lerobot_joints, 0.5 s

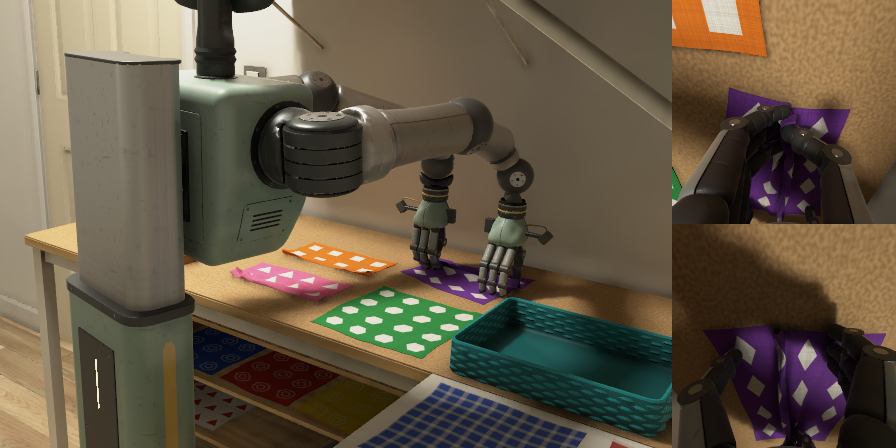R joints 95 1 -131 37 -67 35 -57, 703 -148 798, -1 0 -100, -99 -16 1, 100, tips 0 -59 145, 23 57 147, 0 58 146, -23 60 147. L joints 97 -7 -130 44 -65 33 -25, 670 35 801, 0 0 -100, 99 15 0, 0, tips 0 7 143, 23 -2 144, 0 -11 148, -23 -3 145. Torso joints 648. Base. Camera -648 -1022 1373, 66 69 -28, 73 -69 3
{"right_j1.pos": 94.8, "right_j2.pos": 0.8, "right_j3.pos": -131.5, "right_j4.pos": 36.9, "right_j5.pos": -66.6, "right_j6.pos": 35.1, "right_j7.pos": -57.3, "right_grip.pos": 79, "right_thumb_x.pos": 0.0, "right_thumb_y.pos": -59.1, "right_thumb_z.pos": 145.0, "right_index_x.pos": 23.0, "right_index_y.pos": 57.0, "right_index_z.pos": 146.7, "right_middle_x.pos": 0.0, "right_middle_y.pos": 58.3, "right_middle_z.pos": 146.2, "right_ring_x.pos": -23.0, "right_ring_y.pos": 60.3, "right_ring_z.pos": 146.5, "left_j1.pos": 97.1, "left_j2.pos": -6.9, "left_j3.pos": -129.5, "left_j4.pos": 43.8, "left_j5.pos": -64.7, "left_j6.pos": 33.3, "left_j7.pos": -25.3, "left_grip.pos": 0, "left_thumb_x.pos": 0.0, "left_thumb_y.pos": 7.1, "left_thumb_z.pos": 143.4, "left_index_x.pos": 23.0, "left_index_y.pos": -1.9, "left_index_z.pos": 144.2, "left_middle_x.pos": 0.0, "left_middle_y.pos": -10.8, "left_middle_z.pos": 147.6, "left_ring_x.pos": -23.0, "left_ring_y.pos": -2.6, "left_ring_z.pos": 144.5, "t1.pos": 648.0, "forward.pos": 0.0, "left.pos": 0.0, "turn_left.pos": 0.0}

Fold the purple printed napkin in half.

{"right_j1.pos": 94.1, "right_j2.pos": -1.1, "right_j3.pos": -133.8, "right_j4.pos": 33.5, "right_j5.pos": -66.3, "right_j6.pos": 37.9, "right_j7.pos": -58.0, "right_grip.pos": 73, "right_thumb_x.pos": 0.0, "right_thumb_y.pos": -54.2, "right_thumb_z.pos": 146.1, "right_index_x.pos": 23.0, "right_index_y.pos": 53.1, "right_index_z.pos": 147.7, "right_middle_x.pos": 0.0, "right_middle_y.pos": 53.3, "right_middle_z.pos": 147.2, "right_ring_x.pos": -23.0, "right_ring_y.pos": 55.6, "right_ring_z.pos": 147.7, "left_j1.pos": 96.9, "left_j2.pos": -7.1, "left_j3.pos": -129.7, "left_j4.pos": 43.6, "left_j5.pos": -64.6, "left_j6.pos": 33.4, "left_j7.pos": -25.3, "left_grip.pos": 0, "left_thumb_x.pos": 0.0, "left_thumb_y.pos": -2.9, "left_thumb_z.pos": 139.4, "left_index_x.pos": 23.0, "left_index_y.pos": -0.6, "left_index_z.pos": 143.6, "left_middle_x.pos": 0.0, "left_middle_y.pos": 0.2, "left_middle_z.pos": 143.6, "left_ring_x.pos": -23.0, "left_ring_y.pos": -0.7, "left_ring_z.pos": 143.6, "t1.pos": 647.9, "forward.pos": 0.0, "left.pos": 0.0, "turn_left.pos": 0.0}
